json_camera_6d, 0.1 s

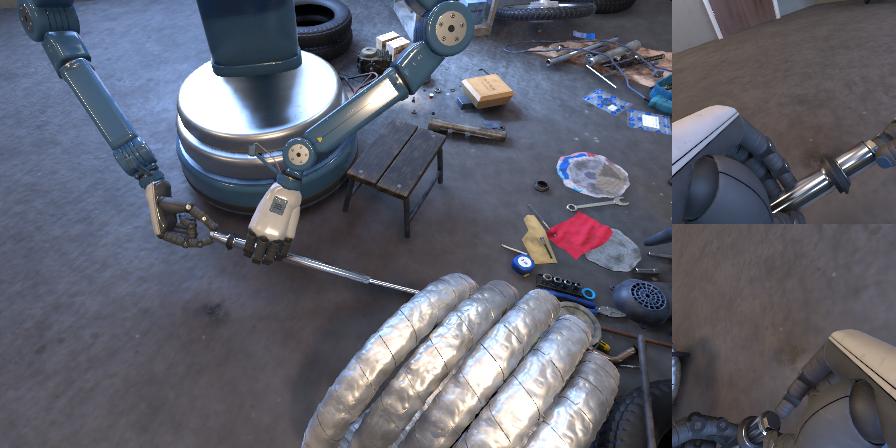R -337 23 1090, 94 33 8, -34 94 8, 5, tips 22 48 176, 22 87 177, 9 62 94, -14 59 85, -31 57 76. L -214 60 1089, -35 60 72, 17 -71 68, 23, tips 21 -44 177, 29 -88 178, 5 -88 177, -18 -88 173, -40 -87 155. Camera 1002, -3 -64 -77
{"right": {"position": [-0.337, 0.023, 1.090], "rotation": [0.054, 0.100, -0.994, -0.336, 0.939, 0.076], "gripper": 0.005, "thumb": [0.022, 0.048, 0.176], "index": [0.022, 0.087, 0.177], "middle": [0.009, 0.062, 0.094], "ring": [-0.014, 0.059, 0.085], "little": [-0.031, 0.057, 0.076]}, "left": {"position": [-0.214, 0.060, 1.089], "rotation": [-0.921, -0.363, -0.142, 0.174, -0.710, 0.682], "gripper": 0.023, "thumb": [0.021, -0.044, 0.177], "index": [0.029, -0.088, 0.178], "middle": [0.005, -0.088, 0.177], "ring": [-0.018, -0.088, 0.173], "little": [-0.040, -0.087, 0.155]}}

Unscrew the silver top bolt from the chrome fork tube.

{"right": {"position": [-0.337, 0.026, 1.089], "rotation": [0.143, -0.272, -0.952, -0.314, 0.899, -0.304], "gripper": 0.000, "thumb": [0.022, 0.051, 0.175], "index": [0.023, 0.080, 0.176], "middle": [0.009, 0.062, 0.097], "ring": [-0.014, 0.059, 0.086], "little": [-0.030, 0.057, 0.077]}, "left": {"position": [-0.215, 0.058, 1.090], "rotation": [-0.921, -0.361, -0.145, 0.173, -0.713, 0.680], "gripper": 0.008, "thumb": [0.025, -0.070, 0.168], "index": [0.029, -0.077, 0.174], "middle": [0.006, -0.078, 0.173], "ring": [-0.018, -0.085, 0.172], "little": [-0.039, -0.086, 0.155]}}
